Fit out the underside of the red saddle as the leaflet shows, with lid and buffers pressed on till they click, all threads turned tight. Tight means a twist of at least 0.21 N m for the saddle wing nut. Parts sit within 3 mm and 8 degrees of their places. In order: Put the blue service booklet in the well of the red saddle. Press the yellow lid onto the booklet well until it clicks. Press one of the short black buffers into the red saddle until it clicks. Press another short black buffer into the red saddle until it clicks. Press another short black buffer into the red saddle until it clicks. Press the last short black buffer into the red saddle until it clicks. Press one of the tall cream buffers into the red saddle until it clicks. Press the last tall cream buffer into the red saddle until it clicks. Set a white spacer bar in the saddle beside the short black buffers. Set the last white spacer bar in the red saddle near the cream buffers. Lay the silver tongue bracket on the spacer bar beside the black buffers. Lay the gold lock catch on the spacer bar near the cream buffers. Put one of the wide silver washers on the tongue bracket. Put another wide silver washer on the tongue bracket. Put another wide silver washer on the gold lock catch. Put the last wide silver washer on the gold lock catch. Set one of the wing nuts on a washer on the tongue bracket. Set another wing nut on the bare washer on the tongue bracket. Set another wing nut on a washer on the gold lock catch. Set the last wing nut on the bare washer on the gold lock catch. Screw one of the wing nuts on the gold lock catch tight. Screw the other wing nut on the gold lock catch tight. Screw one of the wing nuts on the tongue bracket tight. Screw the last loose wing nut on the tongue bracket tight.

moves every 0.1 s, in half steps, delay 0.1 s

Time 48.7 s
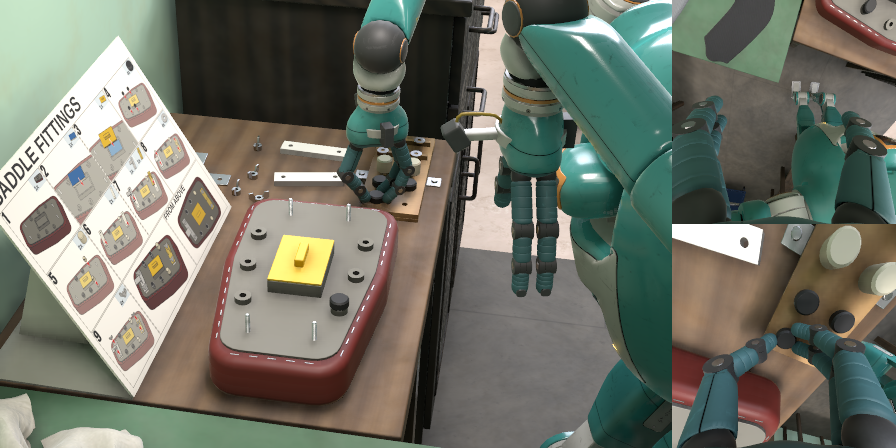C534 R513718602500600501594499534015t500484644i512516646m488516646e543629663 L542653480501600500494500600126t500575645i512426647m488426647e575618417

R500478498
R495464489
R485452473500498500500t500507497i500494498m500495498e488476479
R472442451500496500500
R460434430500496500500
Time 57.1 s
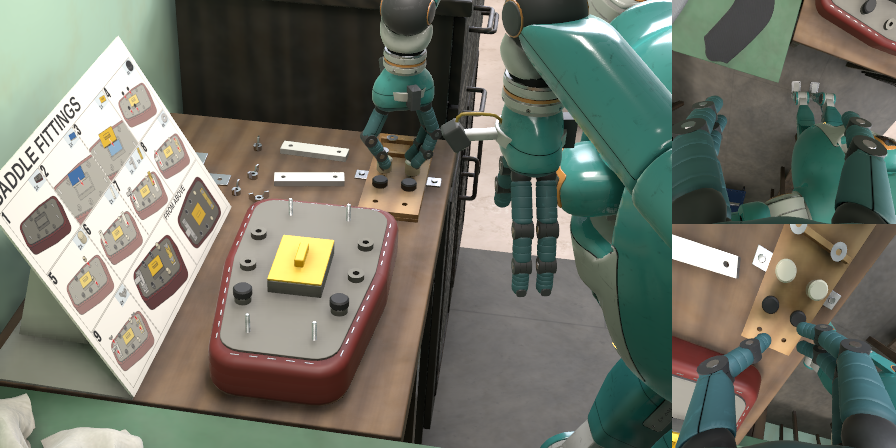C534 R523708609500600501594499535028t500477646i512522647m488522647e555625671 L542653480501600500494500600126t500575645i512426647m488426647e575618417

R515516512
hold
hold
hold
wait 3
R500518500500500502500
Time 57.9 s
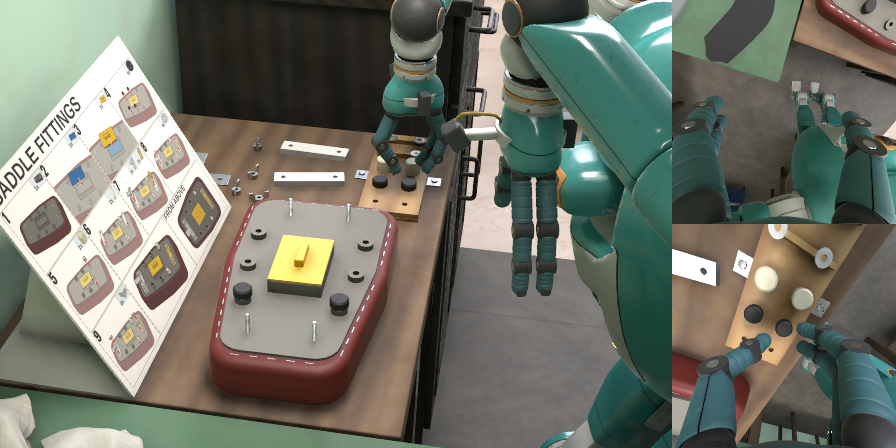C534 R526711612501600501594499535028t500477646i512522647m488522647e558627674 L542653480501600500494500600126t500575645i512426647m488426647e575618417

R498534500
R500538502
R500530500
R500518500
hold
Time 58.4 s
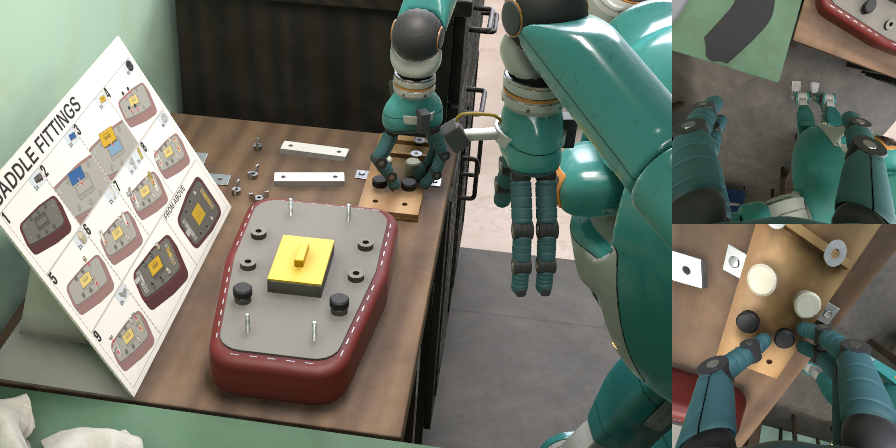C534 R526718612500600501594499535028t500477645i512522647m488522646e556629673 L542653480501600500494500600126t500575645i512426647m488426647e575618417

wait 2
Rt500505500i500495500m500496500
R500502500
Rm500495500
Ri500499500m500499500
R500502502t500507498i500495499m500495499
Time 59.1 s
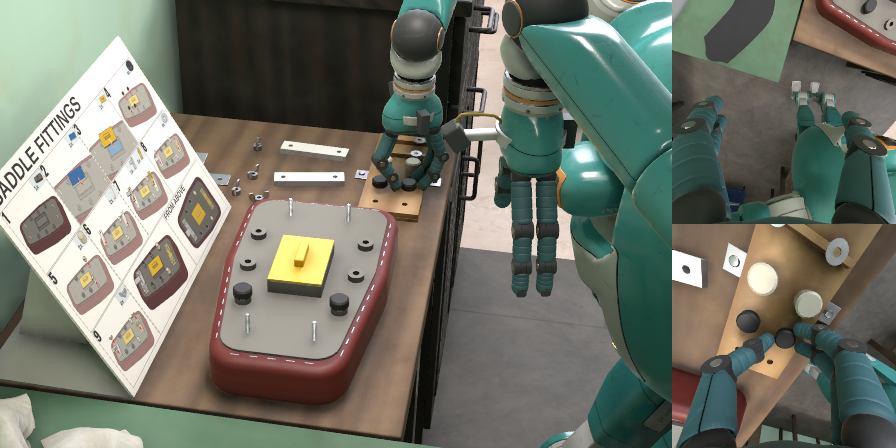C534 R526718612500600501594500535022t500480646i512518647m488519646e556629673 L542653480501600500494500600126t500575645i512426647m488426647e575618417

Rt500508497i500495498
Rt500508497i500494498m500494498
Rt500508497i500494498m500494498
R500498500t500508497i500493498m500493498
R500490500t500509497m500493498
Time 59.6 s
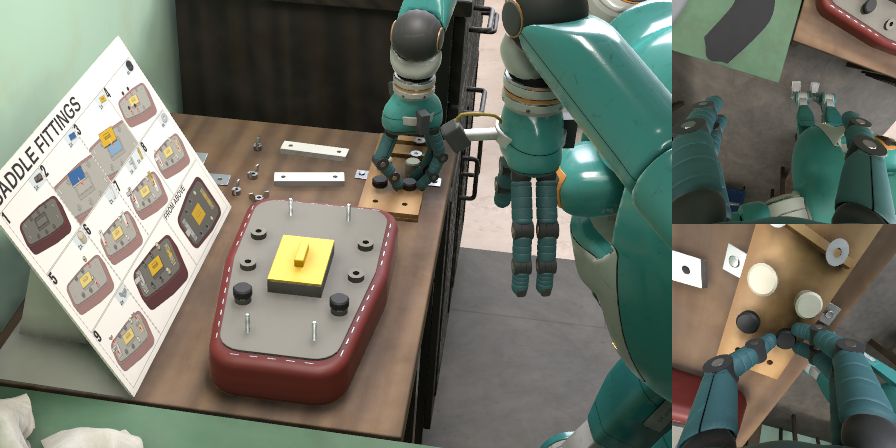C534 R526718612500600501594500535016t500483645i512516646m488517646e556629673 L542653480501600500494500600126t500575645i512426647m488426647e575618417

R500478498t500510497i500492498m500493498
R497466488e502482496
R493454473t500512496i500491497m500491497e489478487
R486444445t500511496e462478470
R478436424t500509497i500493498m500492498e444468452
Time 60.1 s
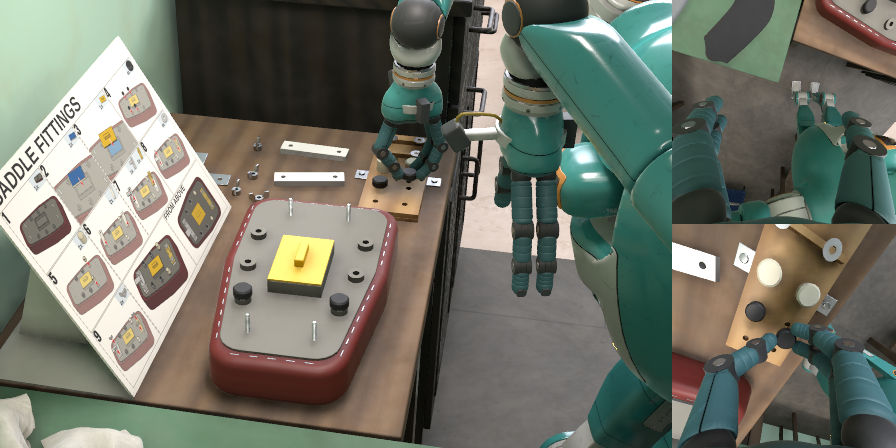C534 R526713610500600501594500535015t500484645i512516646m488516646e555626672 L542653480501600500494500600126t500575645i512426647m488426647e575618417

R474438408t500507497i500494498m500494498
R473442400t500506498i500495498m500495499
R470454393498500498500t500504499i500496499m500496499
R468468389m500497499
R467482385t500503499i500497499e434484397
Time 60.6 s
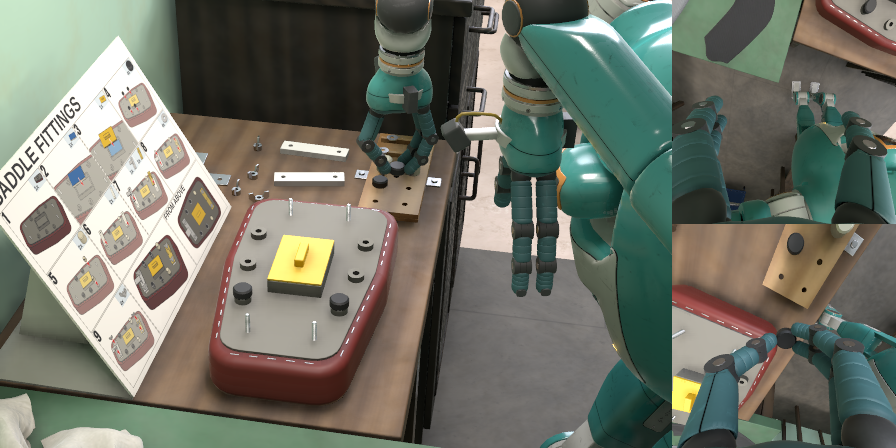C534 R518696585500600502594499535016t500484645i512516646m488517646e538618654 L542653480501600500494500600126t500575645i512426647m488426647e575618417

R467492385m500498499e442490392
R465500385t500502499i500498499e450498391
R465510387i500499499e456510390
R471520397m500498500e465516399
R476528410t500505498i500497499m500497499
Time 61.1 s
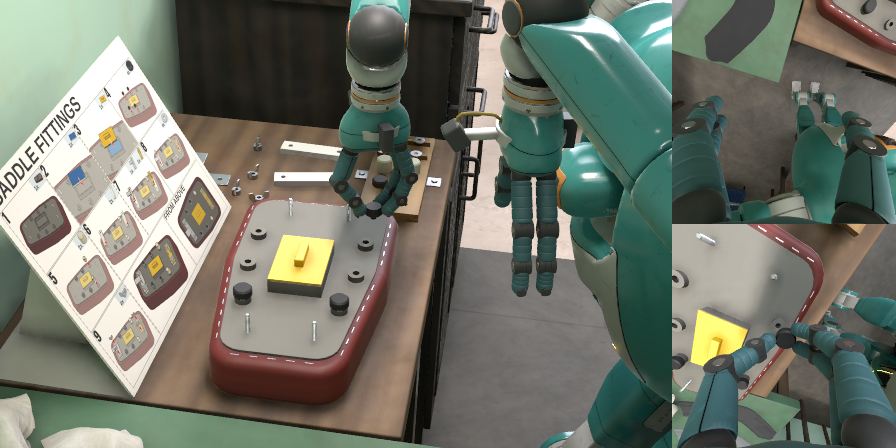C534 R510694557501600502594499535017t500483646i512516646m488517646e522617624 L542653480501600500494500600126t500575645i512426647m488426647e575618417

R481526434t500507498i500495499m500495499
R487520459t500508497i500494498m500494498
R494514483
hold
Rt500505498
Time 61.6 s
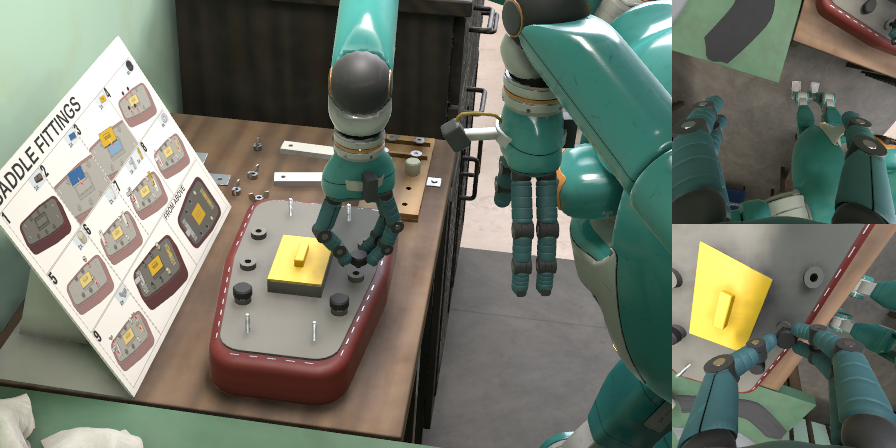C534 R505700538500600501594499535016t500484645i512516646m488517646e518622609 L542653480501600500494500600126t500575645i512426647m488426647e575619417

R500500500i500495499m500495499
hold
hold
hold
R496508500502500496500t500504499i500497499m500496499
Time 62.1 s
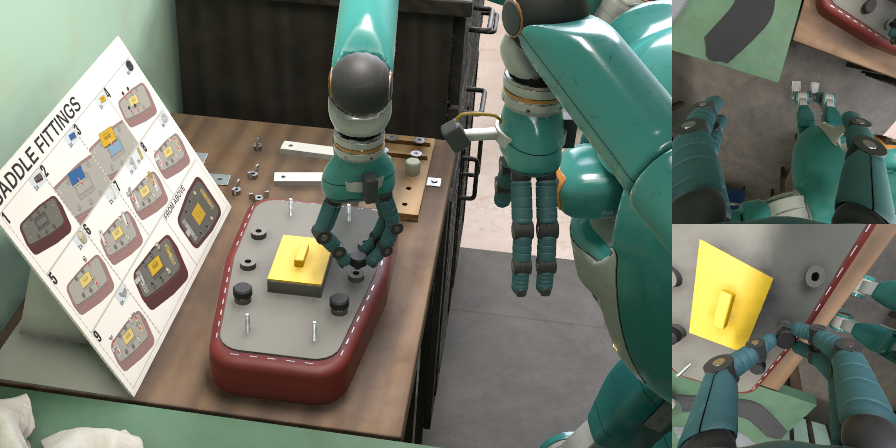C534 R505700538500600501594499535016t500483645i512516646m488516647e518622609 L542653480501600500494500600126t500575645i512426647m488426647e575619417

R494516501503500494500m500497499
R496520500t500503499i500498499
R500518498t500503499m500498499
Rt500502499i500499499
R500504500
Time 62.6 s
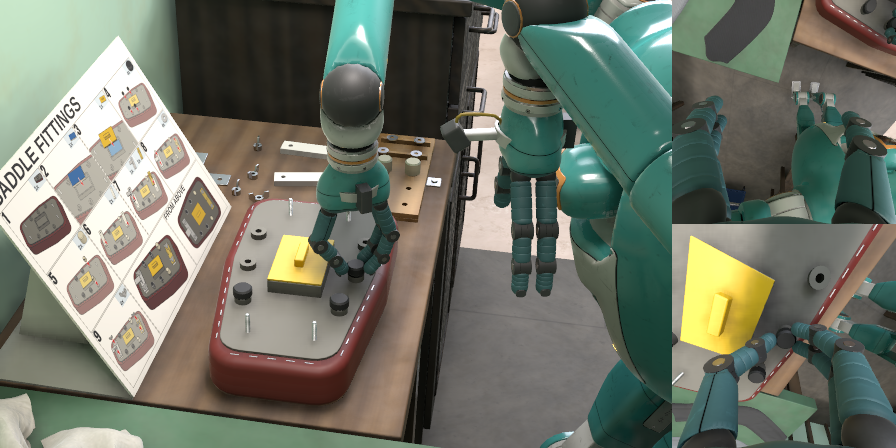C534 R504703538503600503594496535016t500483645i512516647m488517647e517625607 L542653480501600500494500600126t500575645i512426647m488426647e575619417

Rt500504499i500497499m500497499
Rt500507498i500494499m500494498
Rt500510497i500492498m500492498
hold
Rt500508497i500493498m500493498
Rt500506498i500495499m500494498
Rt500508497i500493498m500493498
Rt500519491i500485494m500485494
Rt500530483i500476489m500476489
Rt500533480i500474487m500473486
R500504502i500474487
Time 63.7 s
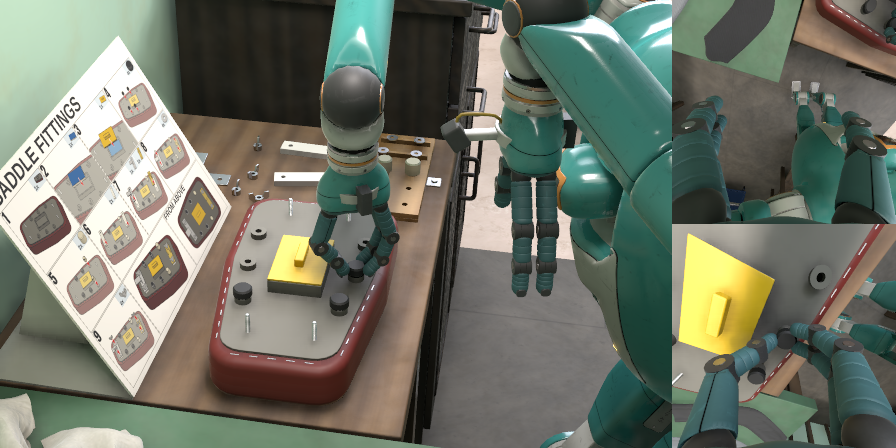C534 R504704538503600502594496535013t500485645i512515646m488515646e517625607 L542653480501600500494500600126t500575645i512426647m488426647e575619417

R500508502
R500514502
R500520500t500531481
R500524502
R500526502
hold
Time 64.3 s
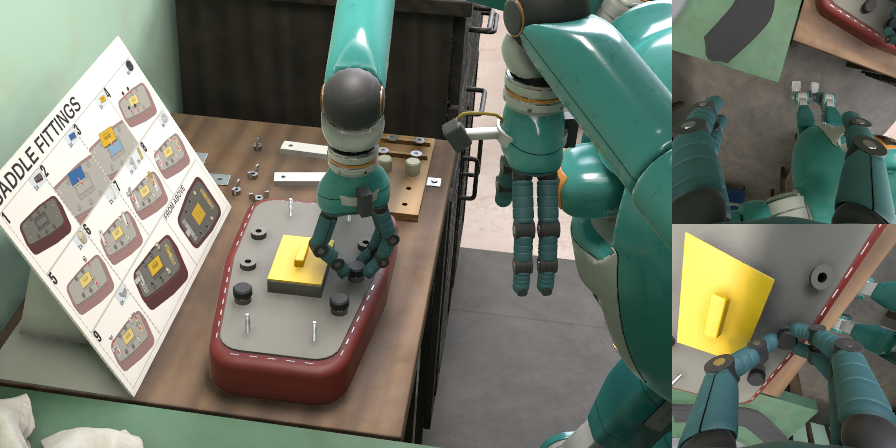C534 R504705538503600502594497535012t500486644i512515645m488515645e517625607 L543653480501600500494500600126t500575645i512426647m488426647e575619417

R500516502
R500506502
R500502502
R500498502
hold
hold
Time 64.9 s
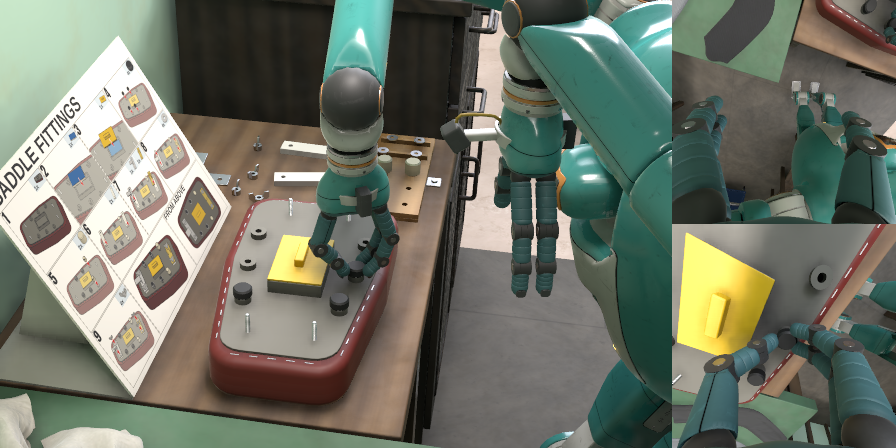C534 R504704538503600502594496535012t500486644i512515645m488515645e517625607 L542653480501600500494500600126t500575645i512426647m488426647e575619417

R500500500t500525487i500480492m500480492
Rt500509497i500493498m500493498
R500502500t500499500i500501500m500501500
R500500504t500498500i500502500m500502500
R502482514t500497499i500503499m500503499
R505462530i500503500m500503500
R511452559500498500500t500499499
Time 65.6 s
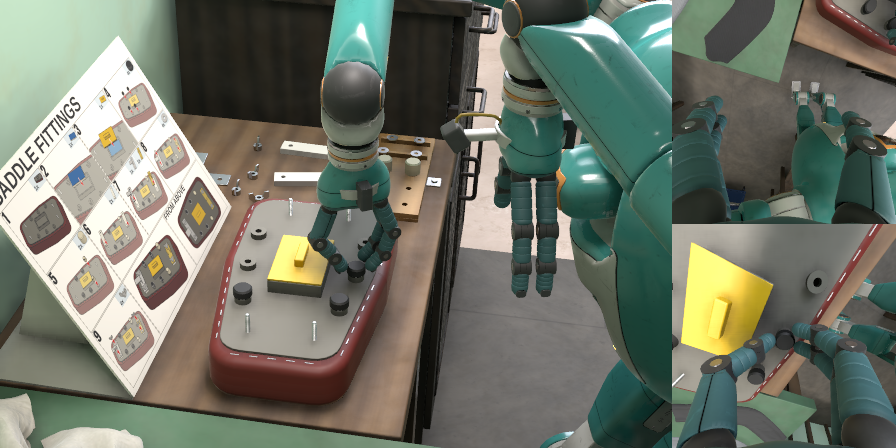C534 R504702540503600503594496535019t500482644i512517646m488518646e517624609 L542653480501600500494500600126t500575645i512426647m488426647e575619417

R514456587t500497501i500503501
R516470607498496500500t500497502m500502501e536472605
R517484615498496500500t500497502i500503501
R517496619500494500500t500498501
R517504619502494500500m500501500
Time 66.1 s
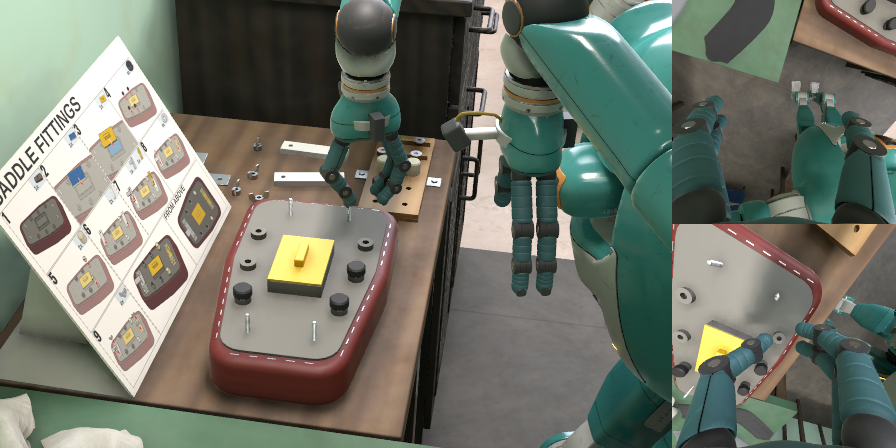C534 R508693562502600501593498537025t500479645i512520646m488521646e525617632 L542653480501600500494500600126t500575645i512426647m488426647e575618417

R517514617500494502500t500499500m500501500
R517524615500496502500
R518536613500496500500e570518585
R516546607500496500500
R512554595500496502500
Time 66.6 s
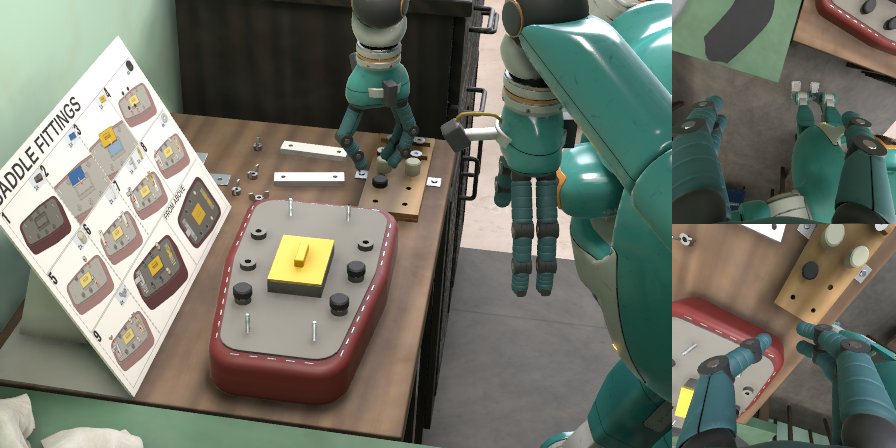C534 R513699597501600501591499542027t500477646i512522647m488522646e542621660 L542653480501600500494500600126t500575645i512426647m488426647e575618417

R511554581
R509542561502498500500
R506528540
R502516518
R501506506
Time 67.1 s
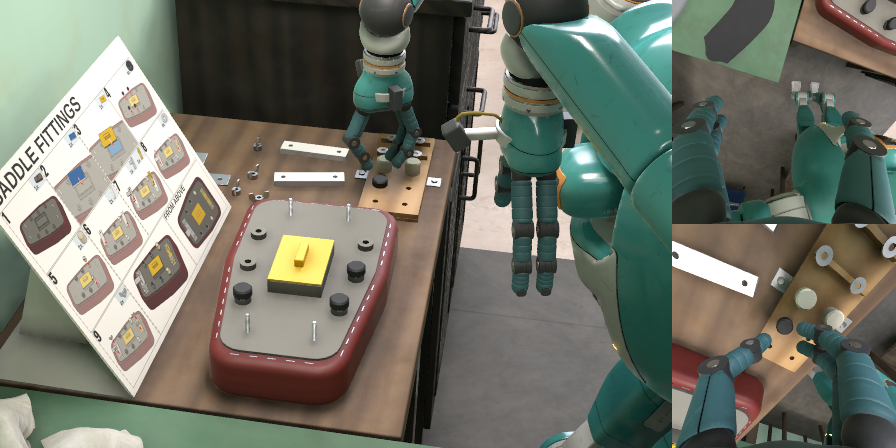C534 R516710614501600501590499544028t500477646i512522647m488522646e555627672 L542653480501600500494500600126t500575645i512426647m488426647e575618417

R500500500
hold
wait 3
R498518498
R498534498
R500538498
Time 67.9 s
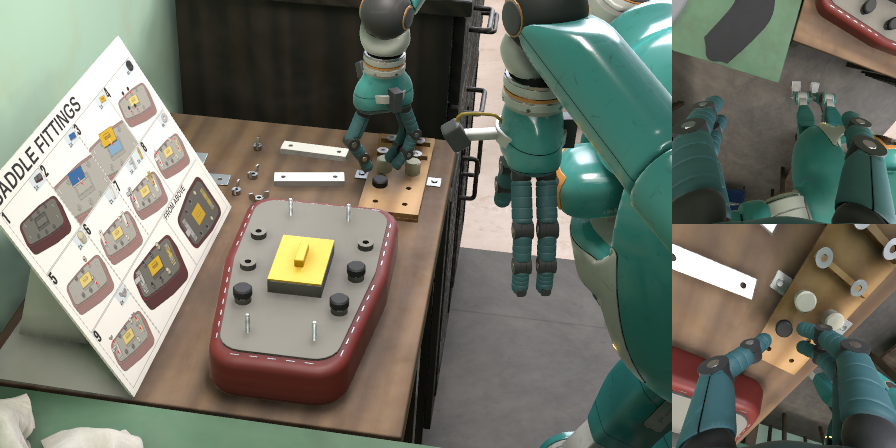C534 R515712614500600501590499544028t500477646i512522647m488522646e554628672 L542653480501600500494500600126t500575645i512426647m488426647e575618417

R498530500
R500518500
hold
hold
Rt500499500
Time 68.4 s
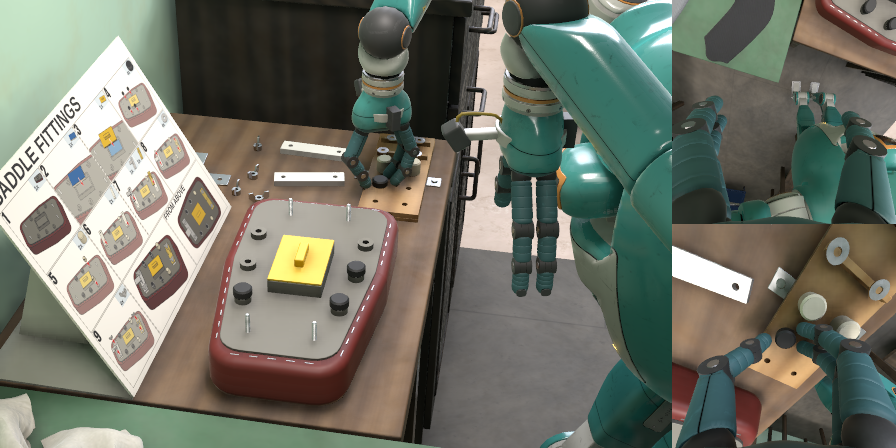C534 R515718613500600501590499544027t500477645i512522647m488522646e552630671 L542653480501600500494500600126t500575645i512426647m488426647e575618417

Rt500504500i500496500m500496500
Rt500505500i500495500m500495500
hold
Rt500503499i500497499
Rt500508497i500494498m500494498
Rt500513495i500490497m500490497
Rt500513495i500489497m500490497
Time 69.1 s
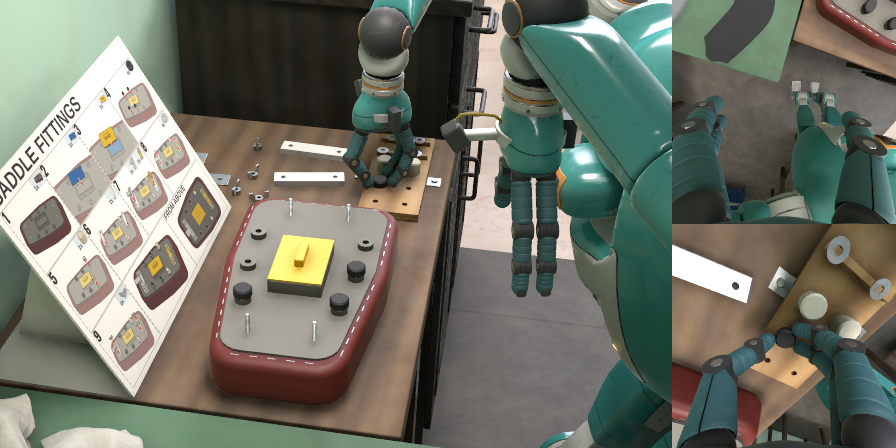C534 R515718613500600501590499544018t500482645i512517646m488517646e552630671 L542653480501600500494500600126t500575645i512426647m488426647e575618417

hold
Rm500491497
Ri500491497
Rt500511496m500492497
R500500500t500510496i500492497
R500492500
R498478498m500493497
R491462487500498500500t500510497e499480494
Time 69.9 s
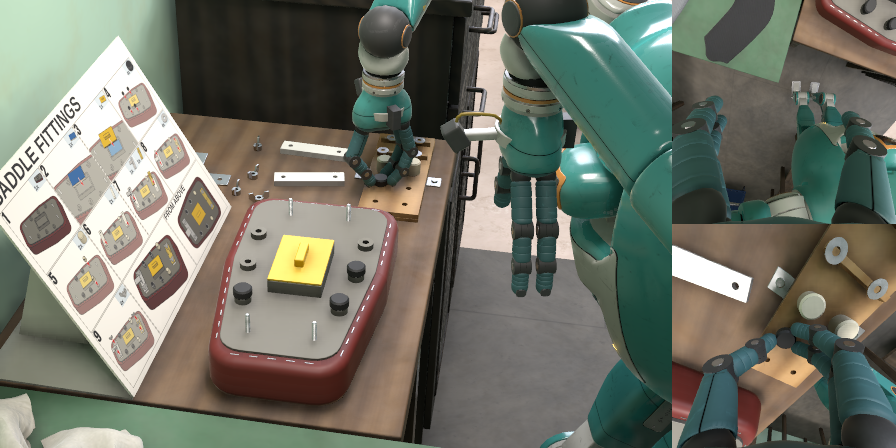C534 R515717613501600501590499544015t500484644i512515646m488515646e552630671 L542653480501600500494500600126t500575645i512426647m488426647e575618417

R481452472500494500500
R466440449500490500500
R454434429500486500500
R444434414500480500500t500509496i500493497m500494498
R439442406500478500500t500508497i500494498
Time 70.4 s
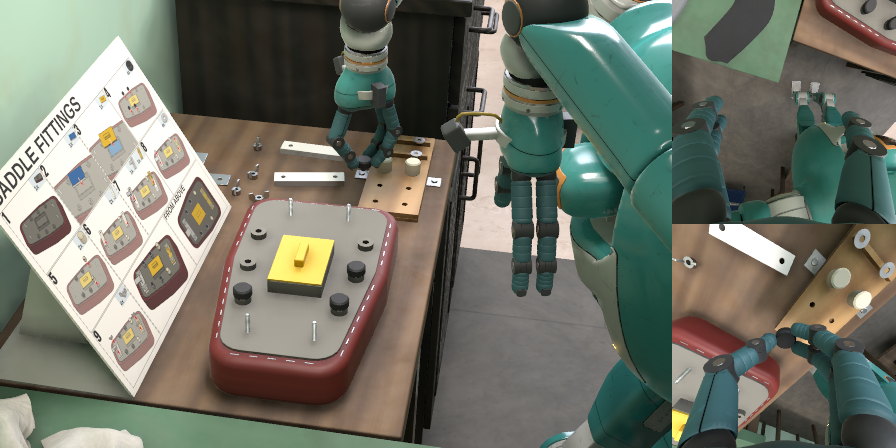C534 R507702601500600501586499551015t500484645i512515646m488515646e546625664 L542653480501600500494500600126t500575645i512426647m488426647e575618417

R435456401500476500500t500507497m500495499e430482413
R432470397498474500500e431488401
R432482395498474500500
R432494393500474500500m500494498
R430500393500474502500
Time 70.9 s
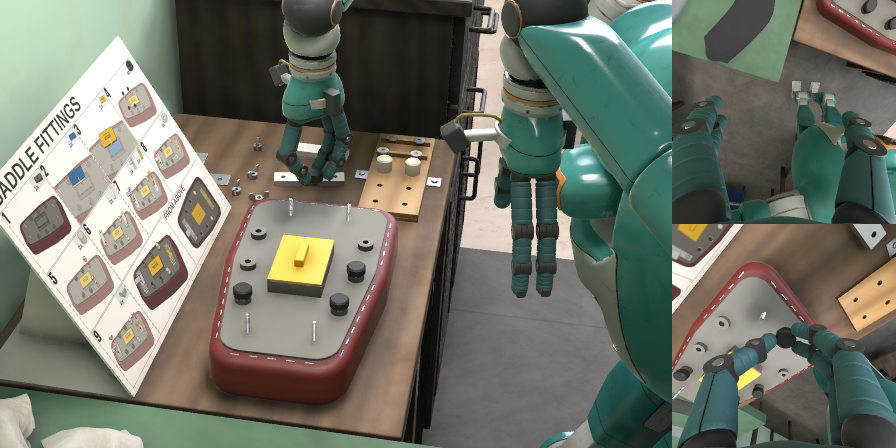C534 R489693573501600501571498570015t500484645i512516646m488516646e527622640 L542653480501600500494500600126t500575645i512426647m488426647e575619417

R432510395498476502500
R437518402498482502500
R442526416500486502500
R457530438500490502500
R472526461498494502500
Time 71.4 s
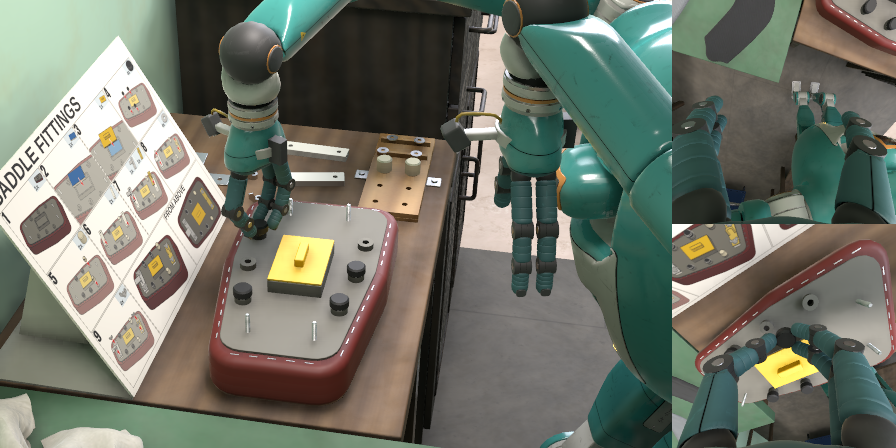C534 R473697547501600501557498582015t500483645i512516646m488516646e516629610 L542653480501600500494500600126t500575645i512426647m488426647e575619417

R486516483
hold
R498500502
hold
hold
hold
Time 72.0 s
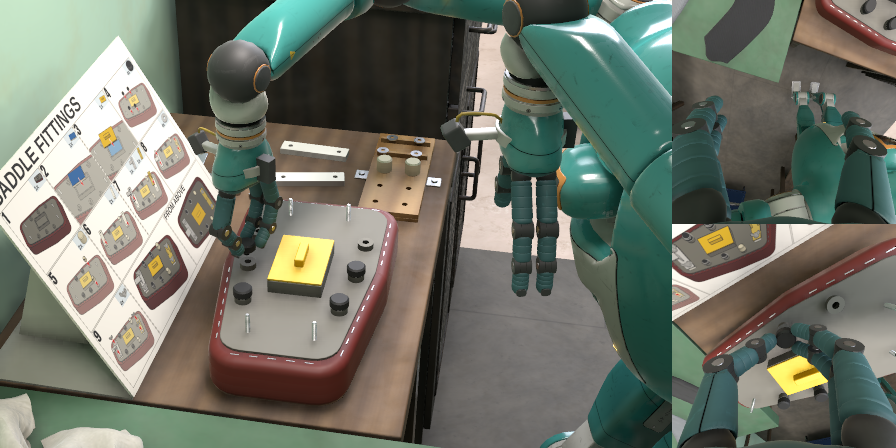C534 R470700544500600501556499583015t500483645i512516646m488516646e515633603 L542653480501600500494500600126t500575645i512426647m488426647e575619417

hold
R500508498504500498500
R502518496506500495500
R502522496
R500520498502500498500
hold
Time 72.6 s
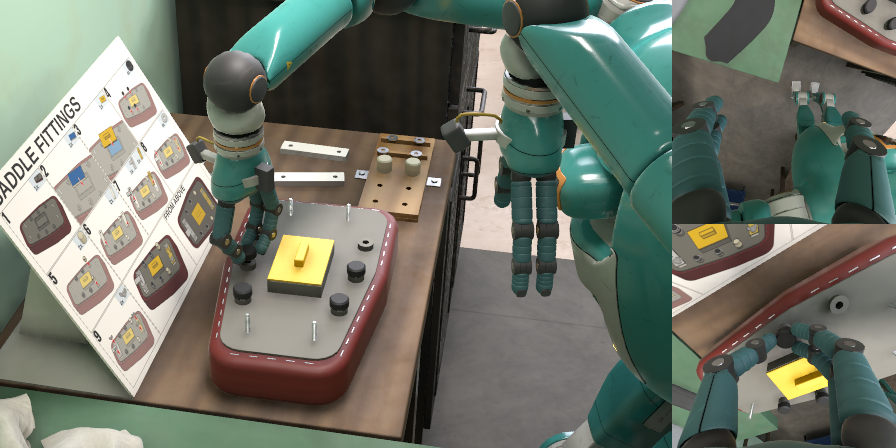C534 R470703543502600503556496583015t500483645i512516646m488516646e514635601 L542653480501600500494500600126t500575645i512426647m488426647e575619417

hold
R500504500
Rt500508497i500493497
Rm500493497
Rt500509497
Ri500492498
Rt500511496i500491497m500492497
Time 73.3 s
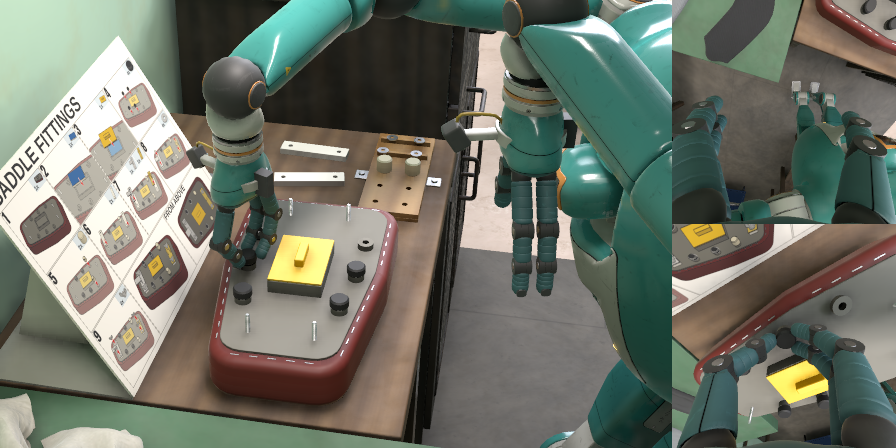C534 R470704543503600503556496583015t500484645i512516646m488515646e514635600 L542653480501600500494500600126t500575645i512426647m488426647e575619417

Rt500515494i500488496m500488496
Rt500525487i500479491m500480492
R500504500t500531481i500474487m500475488
R500510500t500531481m500475488
R500514500i500474487m500475488
R500520502t500530482
R500526502t500530483m500474488
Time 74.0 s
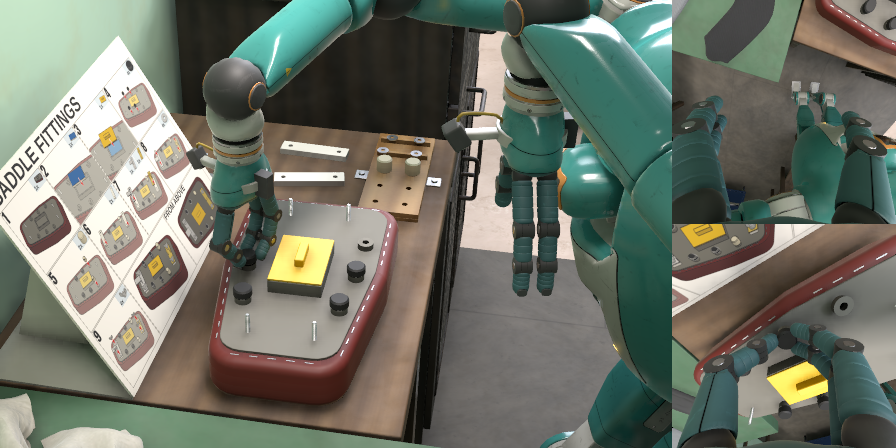C534 R470704543502600503556496583012t500486643i512515645m488515645e514636600 L543653480501600500494500600126t500575645i512426647m488426647e575619417

R500526502
R500526502t500531482i500475488m500475488
R500518502
R500508502
R500502502
R500500502
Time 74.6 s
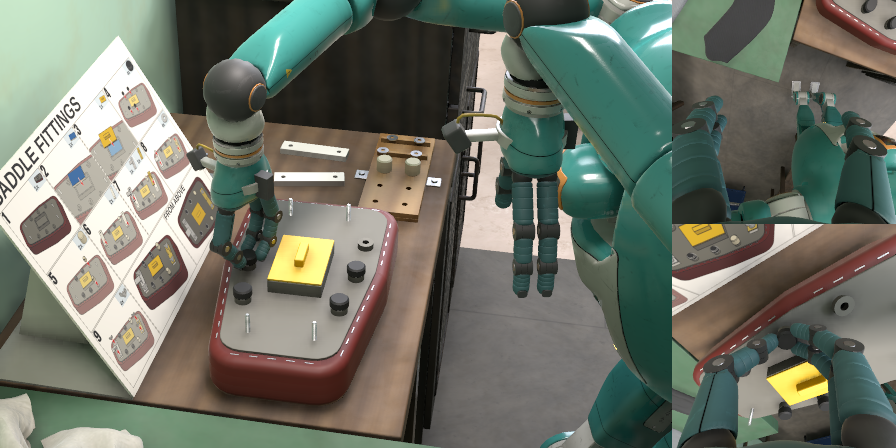C534 R470705543503600503556496583012t500486643i512515645m488515645e514636600 L542653480501600500494500600126t500575645i512426647m488426647e575619417

R500498502
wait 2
R500500502t500517492i500487495m500487495
R500502502t500500499i500499500m500499500
Rt500499500i500501500m500501500
R500500502t500498500i500503500m500503500
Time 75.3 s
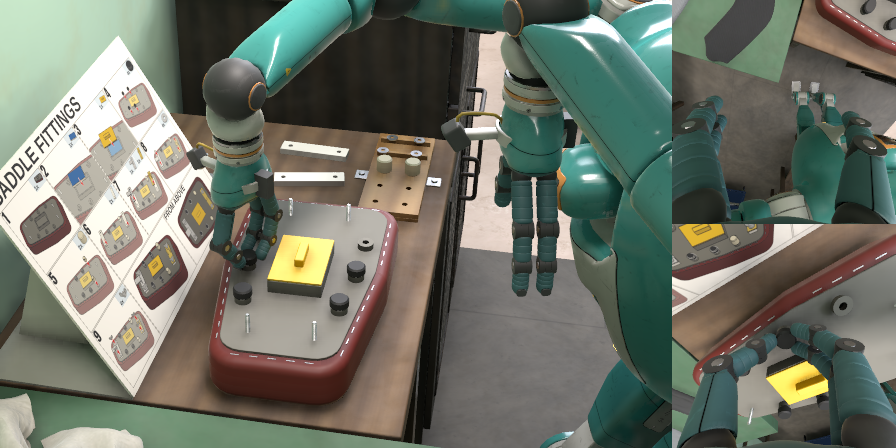C534 R470704543503600503556496583015t500483644i512515646m488515646e514636600 L542653480501600500494500600126t500575645i512426647m488426647e575619417

R503476506t500498500i500503500m500503500
R512450517i500503500m500503500e506462519
R535444546500498500500
R559460578500496500500t500498500i500503500m500503500
R571480599500496500500t500497501i500503501m500503501
